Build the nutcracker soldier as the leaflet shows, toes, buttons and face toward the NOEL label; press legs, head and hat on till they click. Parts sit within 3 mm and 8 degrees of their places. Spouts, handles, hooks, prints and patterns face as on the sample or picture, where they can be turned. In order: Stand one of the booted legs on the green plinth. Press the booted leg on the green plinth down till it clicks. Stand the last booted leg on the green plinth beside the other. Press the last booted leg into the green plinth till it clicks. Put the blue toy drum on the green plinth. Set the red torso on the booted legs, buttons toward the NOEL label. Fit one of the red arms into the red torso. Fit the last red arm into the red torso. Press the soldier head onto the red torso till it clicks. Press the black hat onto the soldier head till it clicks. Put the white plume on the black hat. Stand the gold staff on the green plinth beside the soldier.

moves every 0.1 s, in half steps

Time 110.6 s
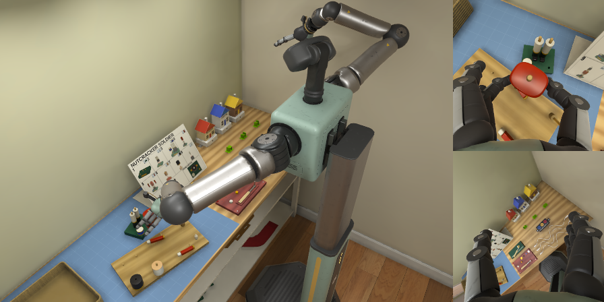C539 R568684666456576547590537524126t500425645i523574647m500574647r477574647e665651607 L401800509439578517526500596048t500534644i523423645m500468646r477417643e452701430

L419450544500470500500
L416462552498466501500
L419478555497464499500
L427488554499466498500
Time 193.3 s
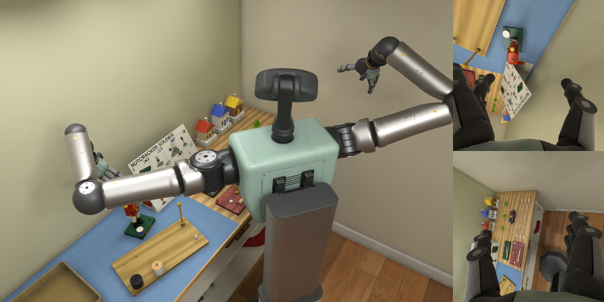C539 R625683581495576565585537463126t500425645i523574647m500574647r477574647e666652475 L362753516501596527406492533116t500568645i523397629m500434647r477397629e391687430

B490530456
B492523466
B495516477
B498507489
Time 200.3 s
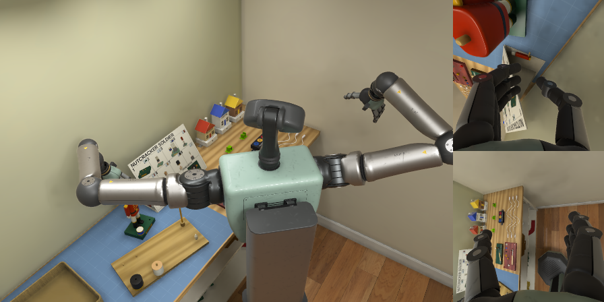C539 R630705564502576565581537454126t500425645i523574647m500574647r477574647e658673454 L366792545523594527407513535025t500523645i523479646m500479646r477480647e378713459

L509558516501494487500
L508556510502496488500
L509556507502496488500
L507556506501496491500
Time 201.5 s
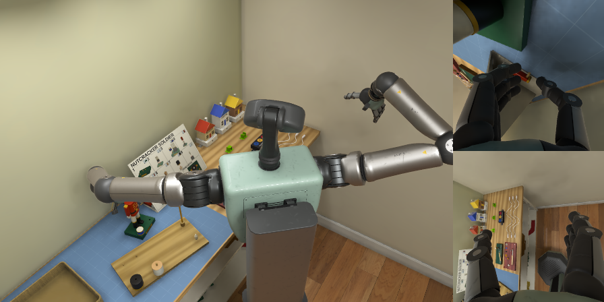C539 R630705564502576565581537454126t500425645i523574647m500574647r477574647e658673454 L371829552544584531411537527025t500523645i523479646m500479646r477479647e382730478

hold
hold
hold
L507502506499500498500t500499500r500501500
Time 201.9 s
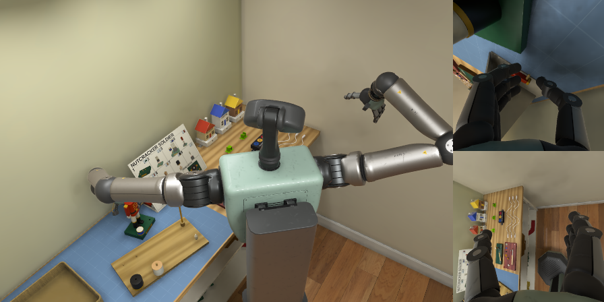C539 R630705564502576565581537454126t500425645i523574647m500574647r477574647e658673454 L372831552544584531411537526025t500523645i523479646m500479646r477479647e383730477

L512508514498502496500t500496500i500504500m500504500r500505500
L517512519497504497500t500495500m500505500r500506500
L516510517497502497500t500495500i500504500
L512510512t500499500i500501500m500501500r500502500
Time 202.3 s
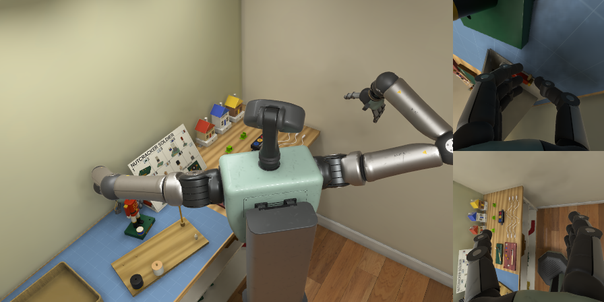C539 R630705564502576565581537454126t500425645i523574647m500574647r477574647e658673454 L375834556547583529412540527017t500519645i523483646m500483646r477484647e385733484

L509510507499500498500t500495498i500503499m500502499r500503498
L508510503t500499500i500502500m500501500r500501500
L505510502t500496499m500502500r500502500
L503506501t500493497i500503499m500504499r500504499
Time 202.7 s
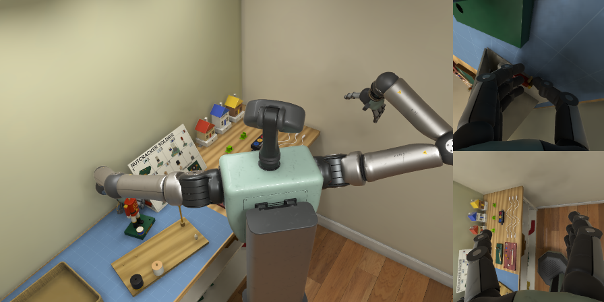C539 R630705564502576565581537454126t500425645i523574647m500574647r477574647e658673454 L376836557548583528413541527013t500516644i523485646m500485646r477486646e387735487

Lt500501501i500500501m500500501r500499500
hold
Li500499501m500499501
hold
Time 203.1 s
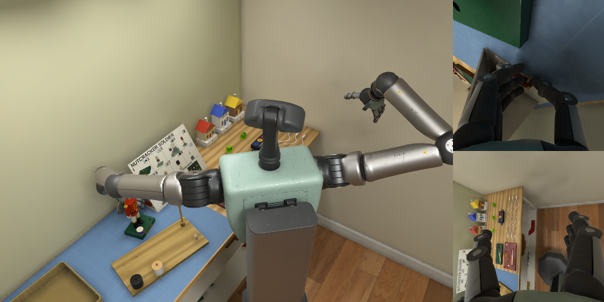C539 R630705564502576565581537454126t500425645i523574647m500574647r477574647e658673454 L376836557548583528413541527012t500515644i523485647m500485647r477486646e387735488

L502502499
L503506501t500500501i500503500m500503500r500501501
Lt500497501i500506500m500506500r500504501
L504504500t500497501r500505500
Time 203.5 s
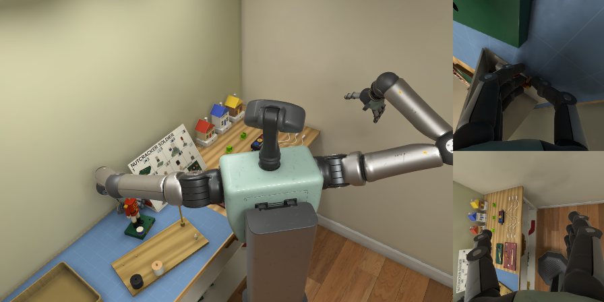C539 R630705564502576565581537454126t500425645i523574647m500574647r477574647e658673454 L376837558548583529413541527007t500513644i523487647m500487647r477486647e388736488

Lt500497501i500506500m500506500r500506500
R501498497 Lt500502500i500506499m500506499r500507499
Lt500502500i500506499r500507499
Lt500499500i500501500m500501500r500503499
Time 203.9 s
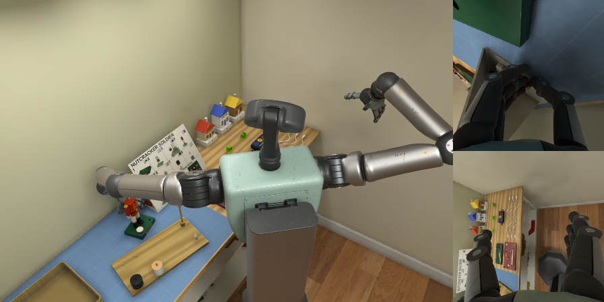C539 R630705564502576565581537454126t500425645i523574647m500574647r477574647e658673454 L377837558548583529413541527001t500512645i523492647m500493647r477489648e388736488

Lt500493498i500502499m500502499r500504498
hold
hold
Li500503498m500504498
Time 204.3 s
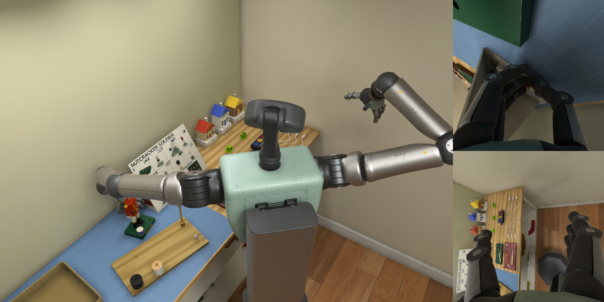C539 R630705564502576565581537454126t500425645i523574647m500574647r477574647e658673454 L377837558548583529413541527000t500509644i523492647m500492647r477491646e388736489

L499504498t500497499i500504499m500505498
Li500503499
hold
L502504499495504504500m500506498
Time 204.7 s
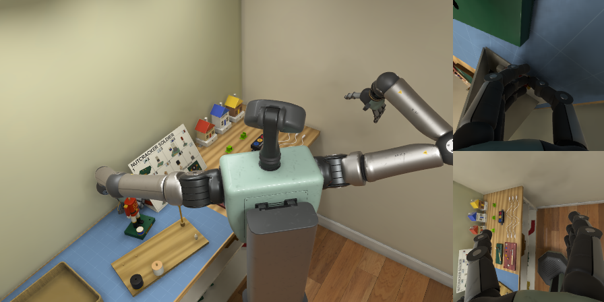C539 R630705564502576565581537454126t500425645i523574647m500574647r477574647e658673454 L377837558548583528413541527000t500508644i523493646m500492647r477491646e388736489

L500502500492506508500
L498502496492504508500
L494504492494502507500r500502500
L491504489496502506500
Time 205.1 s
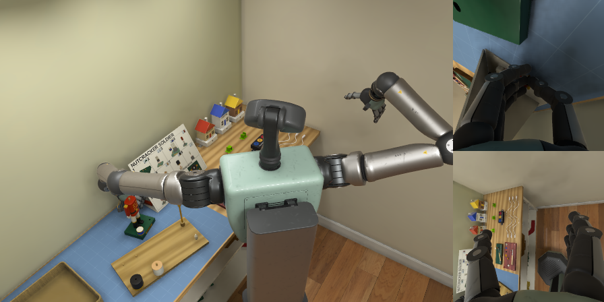C539 R630705564502576565581537454126t500425645i523574647m500574647r477574647e658673454 L376836558545586523412538528000t500507644i523495646m500494647r477490646e388734491

L490504487496500506500t500498499m500503498r500504499
L490506487496500506500m500503499
L490506487496502506500t500497499i500501500
L491506489r500506498
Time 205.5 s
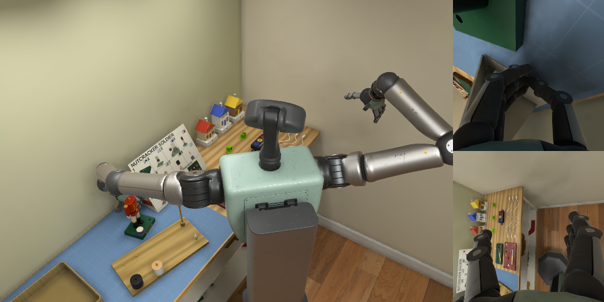C539 R630705564502576565581537454126t500425645i523574647m500574647r477574647e658673454 L374836556542588522411536529000t500507644i523496646m500493647r477491646e388733490

L492506492498502505500t500496498i500502500m500505498
L496504495r500505499
Lt500498499i500499500m500504498r500504499
Lt500501501m500503499r500503500
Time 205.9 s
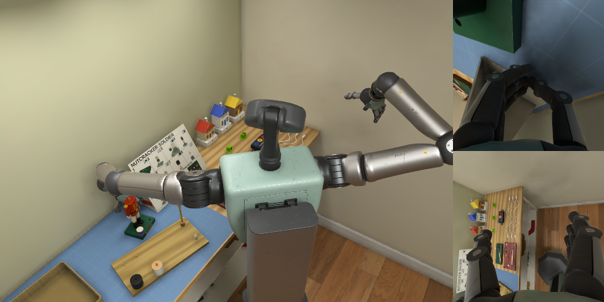C539 R630705564502576565581537454126t500425645i523574647m500574647r477574647e658673454 L374836555541589521411534529000t500507643i523496646m500493647r477491646e387733490

hold
L498502496498498501500
L498492496t500504500i500495501m500498499r500499500
L499480498496496502500t500511501i500487501m500490500r500492500
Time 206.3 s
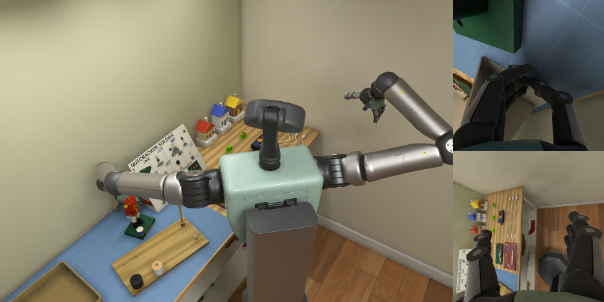C539 R630705564502576565581537454126t500425645i523574647m500574647r477574647e658673454 L373836555541589521411534529000t500509644i523494646m500493647r477491647e387733489

L498478505494486500500t500515501i500483501m500485500r500487500
L497484508492474501500t500513500m500486500r500488500
L495492509489468500500t500509500i500492500
L493496509489466500500
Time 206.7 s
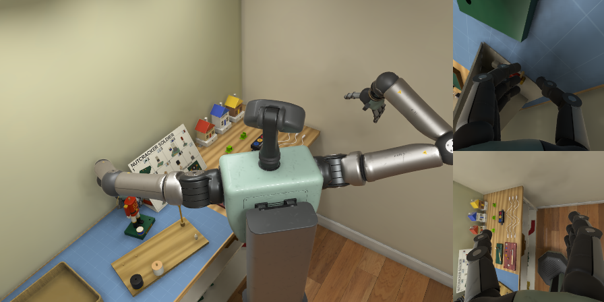C539 R630705564502576565581537454126t500425645i523574647m500574647r477574647e658673454 L372833557536591522407535508028t500523645i523478647m500478647r477478647e386731487

L496498512487466501500
L496498510487468501500
L496498512489468500500
L495498509489466500500
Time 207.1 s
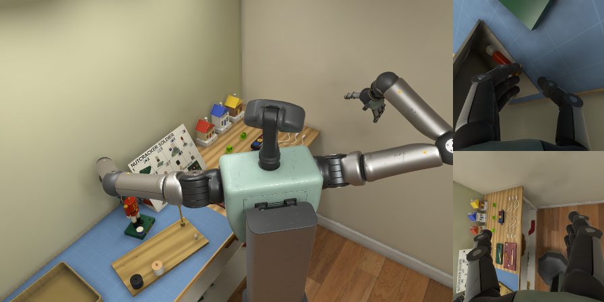C539 R630705564502576565581537454126t500425645i523574647m500574647r477574647e658673454 L370833560530593522408534481030t500525645i523477647m500477647r477477647e386732487

L498496505490466498500
L501496502491468495500
L501496497491468493500
L505496496492468490500e498498494
